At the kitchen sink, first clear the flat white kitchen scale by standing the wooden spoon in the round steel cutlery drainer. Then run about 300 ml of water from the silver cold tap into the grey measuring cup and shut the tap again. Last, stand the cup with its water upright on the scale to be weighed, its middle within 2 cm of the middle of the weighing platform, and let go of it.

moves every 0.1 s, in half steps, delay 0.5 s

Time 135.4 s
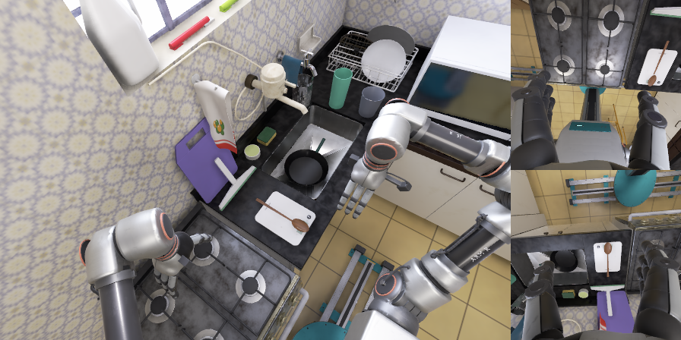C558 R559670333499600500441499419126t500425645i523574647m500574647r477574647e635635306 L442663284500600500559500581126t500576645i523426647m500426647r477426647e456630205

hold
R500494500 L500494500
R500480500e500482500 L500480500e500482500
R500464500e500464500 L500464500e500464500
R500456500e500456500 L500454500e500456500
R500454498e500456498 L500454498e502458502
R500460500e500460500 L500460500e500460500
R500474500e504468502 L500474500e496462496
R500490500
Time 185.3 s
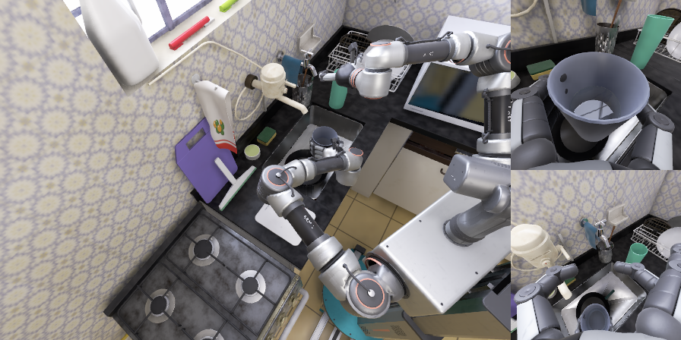C558 R554652441472542586595500531050t500465630i523603629m500533632r477602629e655621404 L553733423478531592597500523092t500558645i523449647m500449646r477448647e498677344

B476560500
B477558500
B478554500
B480549500
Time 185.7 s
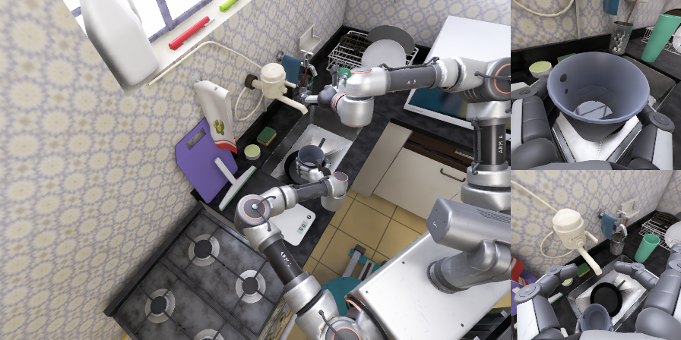C558 R538652420472542586595500531050t500465630i523603629m500533632r477602629e637621379 L538733402478531592597500523092t500558645i523449647m500449646r477448647e481677319

B483544500
B485538500
B487531500
B490525500
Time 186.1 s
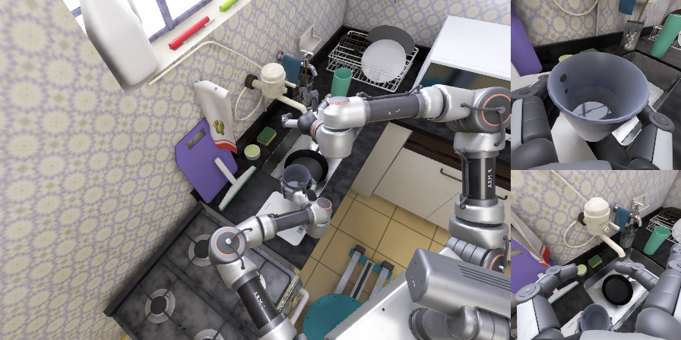C558 R519652393472542586595500531050t500465630i523603629m500533632r477602629e620621356 L518733375478531592597500523092t500558645i523449647m500449646r477448647e463677295

B493518500
R504500502 B496510500
hold
hold
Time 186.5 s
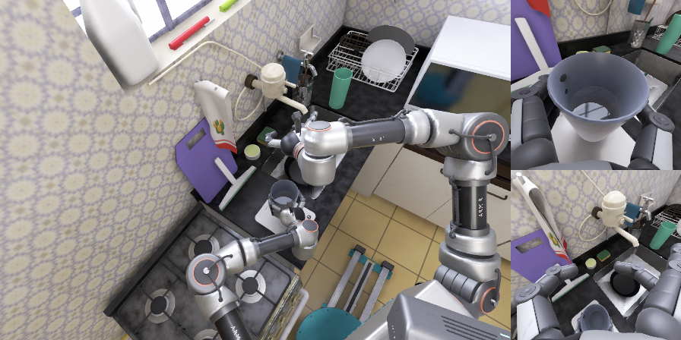C558 R507652376472542586595500531050t500465630i523603629m500533632r477602629e607620338 L506733359478531593597500523092t500558645i523449647m500449646r477448647e451677278

hold
hold
hold
L500518496e517482509
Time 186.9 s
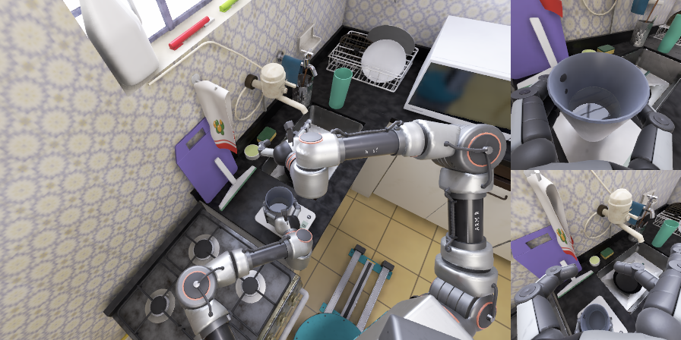C558 R502651370472542586595500531050t500465630i523603629m500533632r477602629e602620331 L502732353478531593597500523092t500558645i523449647m500449646r477448647e445677271

L502536498e535470519
L504536500e537474519
L504526498500500500500e529480514
L500512498e516490507
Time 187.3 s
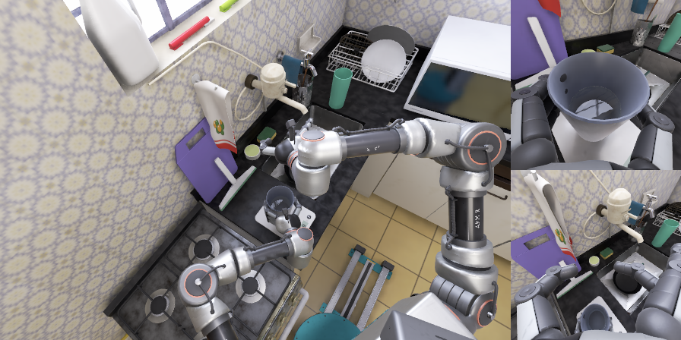C558 R503652371472542586595500531050t500465630i523603629m500533632r477602629e602621331 L503733354478531592597500523092t500558645i523449647m500449646r477448647e445677271

L498502498500500500500e506496502
hold
hold
hold
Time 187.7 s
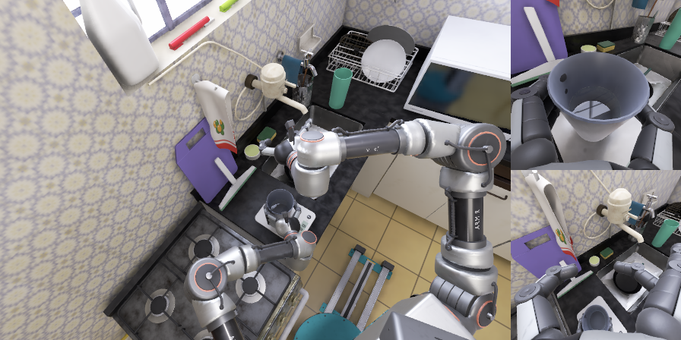C558 R503652371472542586595500531050t500465630i523603629m500533632r477602629e602621331 L503740353478531593597500523092t500558645i523449647m500448646r477448647e451673274

hold
hold
L502498500
hold
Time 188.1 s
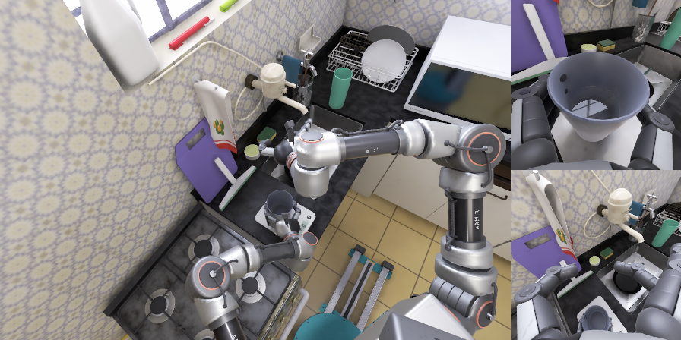C558 R503652371472542586595500531050t500465630i523603629m500533632r477602629e602621331 L503741353478531593597500523092t500558645i523449647m500448646r477448647e453672275

hold
hold
L500500498
L500502498
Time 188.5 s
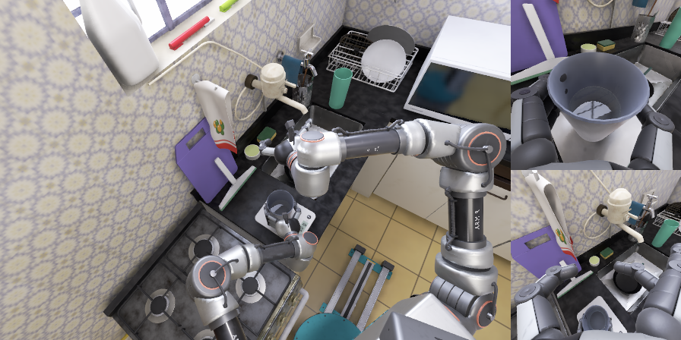C558 R503652371472542586595500531050t500465630i523603629m500533632r477602629e602621331 L503741353478531593597500523092t500558645i523449647m500448646r477448647e453672275

hold
L500502500
hold
hold
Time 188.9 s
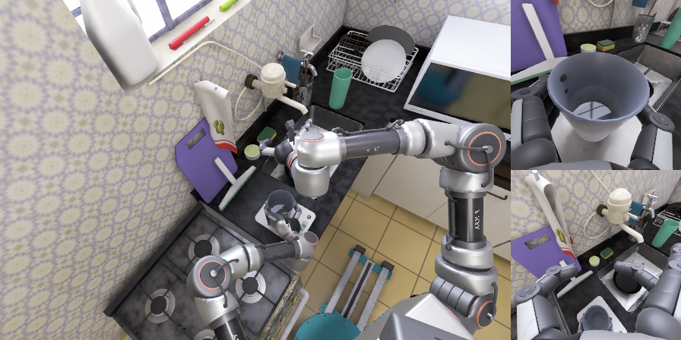C558 R503652371472542586595500531050t500465630i523603629m500533632r477602629e602621331 L503741353478531593597500523092t500558645i523449647m500448646r477448647e453672275

Lt500491501i500504501m500504500r500504500
Lt500499500i500500501m500500501r500500501
Lt500501500i500499500m500499500r500499500
Lt500502500i500499500m500499500r500499500
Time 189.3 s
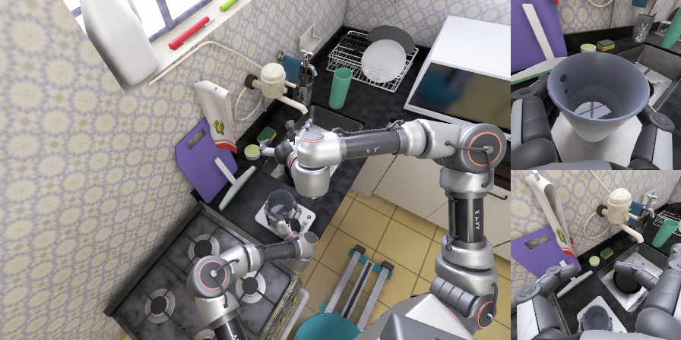C558 R503652371472542586595500531050t500465630i523603629m500533632r477602629e602621331 L503741353478531593597500523092t500558645i523449647m500449646r477448647e453672275

Lt500502500i500498500m500498500r500498500
Lt500502500i500497500m500497500r500497500
Lt500507500i500491500m500491500r500492500
Lt500511500i500487500m500487500r500488500
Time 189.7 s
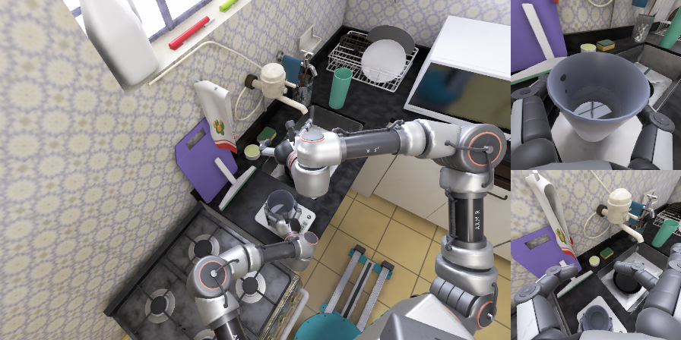C558 R503652371472542586595500531050t500465630i523603629m500533632r477602629e602621331 L503741353478531593597500523094t500559645i523448647m500447647r477447647e453672275

Lt500511500i500487500m500485500r500488500
Li500487499m500491500r500487499
Lt500503501m500494500r500492500
Lt500504500m500497500
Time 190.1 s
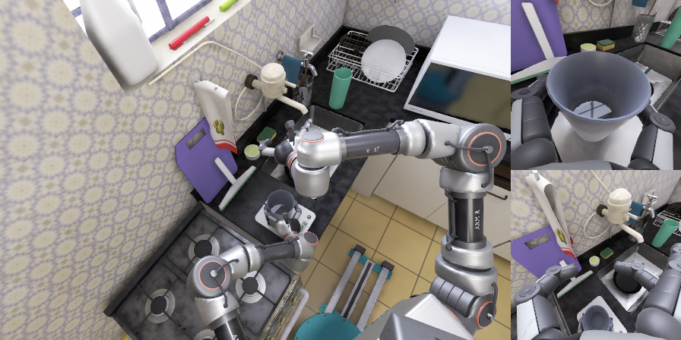C558 R503652371472542586595500531050t500465630i523603629m500533632r477602629e602621331 L503741353478531593597500523099t500561645i523445647m500445647r477445647e453672275

Lt500503500r500499500
Lm500499500
hold
hold
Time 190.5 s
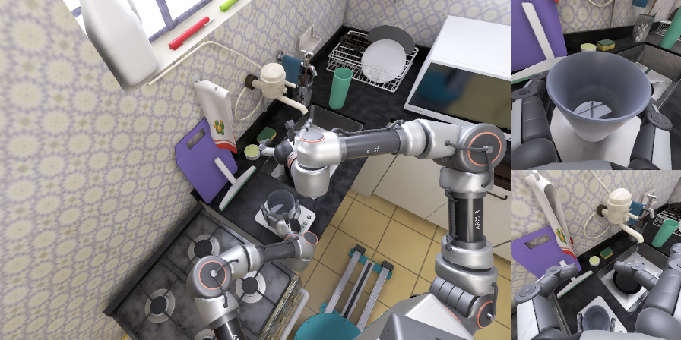C558 R503652371472542586595500531050t500465630i523603629m500533632r477602629e602621331 L503741353478531593597500523126t500573645i523428647m500429647r477429646e453672275

hold
hold
hold
hold
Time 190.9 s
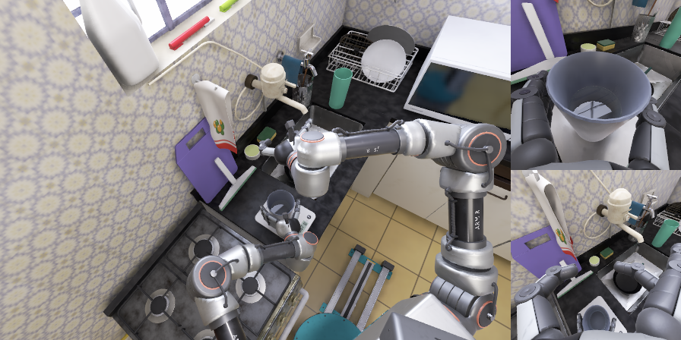C558 R503652371472542586595500531050t500465630i523603629m500533632r477602629e602621331 L503741353478531593597500523126t500576645i523426646m500426647r477426647e453672275

hold
hold
hold
hold
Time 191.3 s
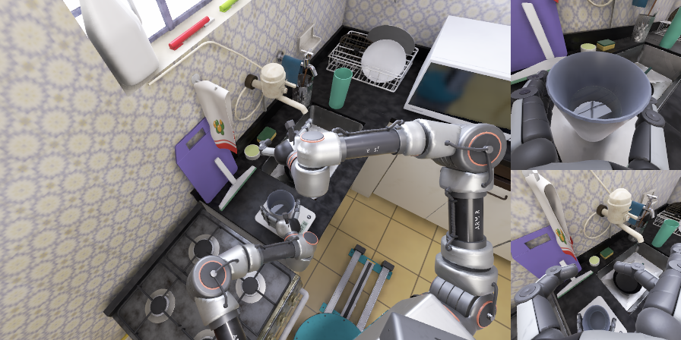C558 R503652371472542586595500531050t500465630i523603629m500533632r477602629e602621331 L503741353478531593597500523126t500576645i523426646m500426647r477426646e453672275

L503500488
L506496466
L512492451
L514488443e500484498
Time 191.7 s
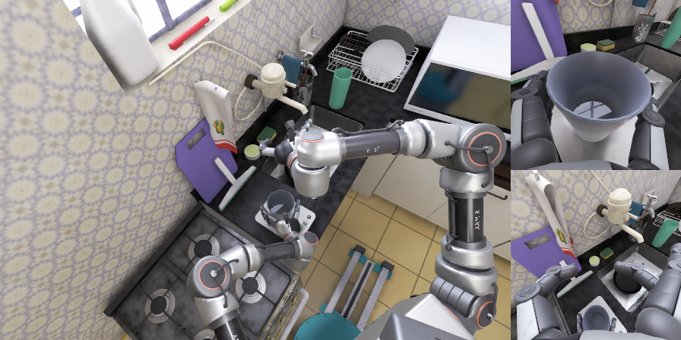C558 R503652371472542586595500531050t500465630i523603629m500533632r477602629e602621331 L503741353478531593597500523126t500576645i523426646m500426647r477426646e453672275

L514478441
L512462443
L512446449
L509430455
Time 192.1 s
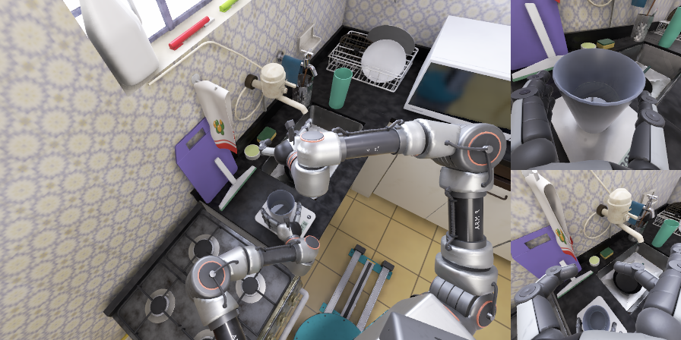C558 R503652371472542586595500531050t500465630i523603629m500533632r477602629e602621331 L504740348479531593597500523126t500576645i523426646m500426647r477426646e453672274

L509420463
L508420469e494438477
L506430476
L505446484
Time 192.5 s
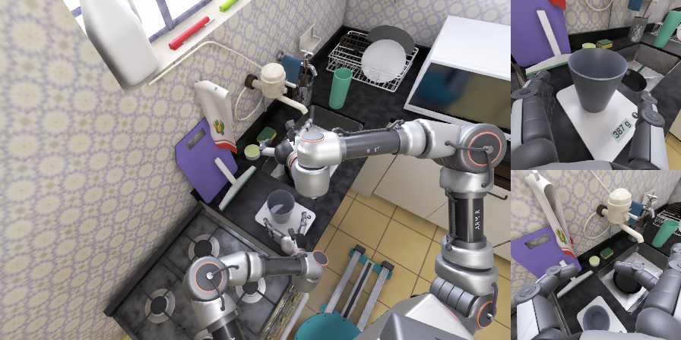C558 R503652371472542586595500531050t500465630i523603629m500533632r477602629e602621331 L507734335479531593597500522126t500576645i523426646m500426647r477426646e452667273

L503466490
hold
hold
hold
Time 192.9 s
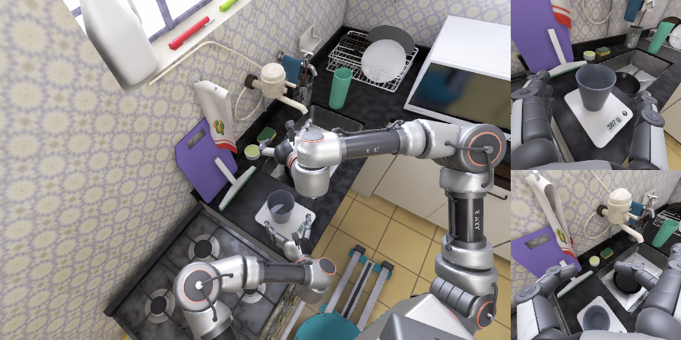C558 R503652371472542586595500531050t500465630i523603629m500533632r477602629e602621331 L509717327479531593597500523126t500576645i523426646m500426647r477426646e451656269

hold
hold
hold
hold
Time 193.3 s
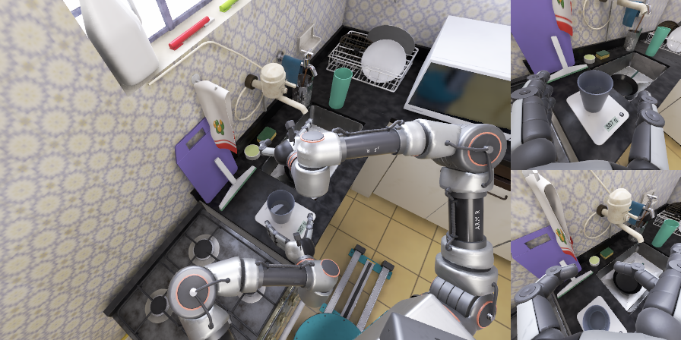C558 R503652371472542586595500531050t500465630i523603629m500533632r477602629e602621331 L509711325478531593597500523126t500576645i523426646m500426647r477426646e450650267

hold
hold
hold
hold
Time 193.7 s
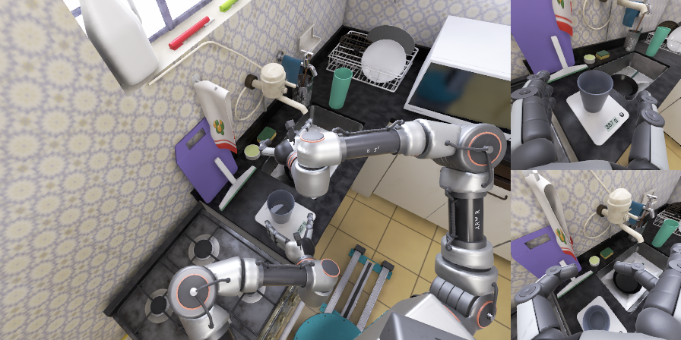C558 R503652371472542586595500531050t500465630i523603629m500533632r477602629e602621331 L510711325478531593597500523126t500576645i523426646m500426647r477426646e450650267

hold
hold
hold
hold
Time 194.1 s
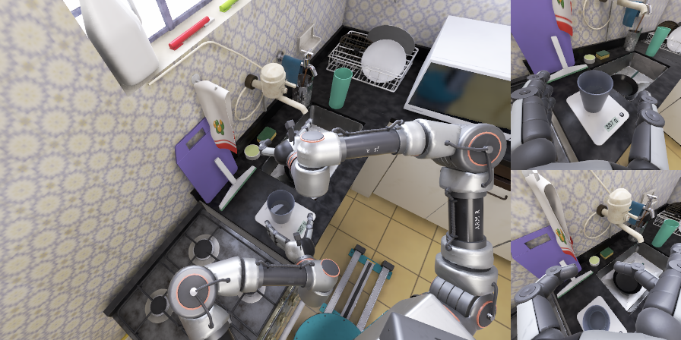C558 R503652371472542586595500531050t500465630i523603629m500533632r477602629e602621331 L509711325478531593597500523126t500576645i523426646m500426647r477426646e450650267

hold
hold
hold
hold
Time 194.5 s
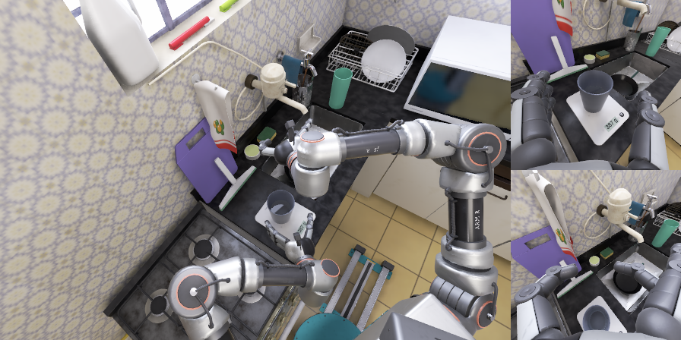C558 R503652371472542586595500531050t500465630i523603629m500533632r477602629e602621331 L509711325478531593597500523126t500576645i523426646m500426647r477426646e450650267

hold
hold
hold
hold
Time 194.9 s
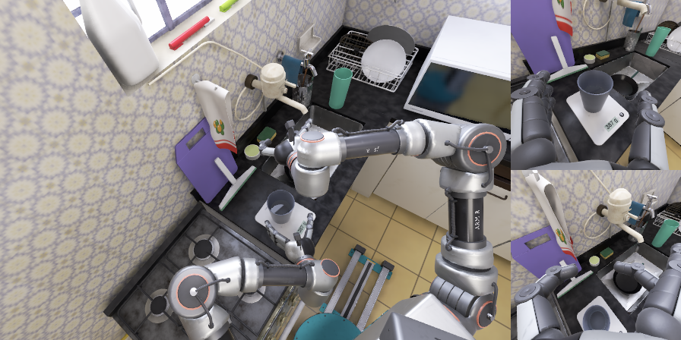C558 R503652371472542586595500531050t500465630i523603629m500533632r477602629e602621331 L509711325478531593597500523126t500576645i523426646m500426647r477426646e450650267

done
